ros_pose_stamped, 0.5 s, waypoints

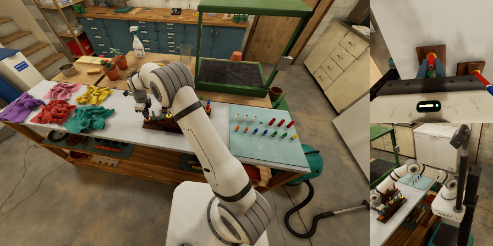R 526 456 83, 0 0 -100, 100 -7 0, 19. Base. Camera -1 159 707, 62 7 -79, 11 -99 0
pose: {position: {x: 0.5261, y: 0.4556, z: 0.0827}, orientation: {x: -0.733, y: -0.681, z: 0.000, w: 0.002}}
gripper: {position: 0.0188}
base: {forward: 0.0000, left: 0.0000, turn_left: 0.000}

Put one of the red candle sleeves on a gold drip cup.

pose: {position: {x: 0.5264, y: 0.4557, z: 0.0834}, orientation: {x: -0.733, y: -0.681, z: -0.001, w: 0.001}}
gripper: {position: 0.0338}
base: {forward: 0.0001, left: 0.0000, turn_left: 0.000}
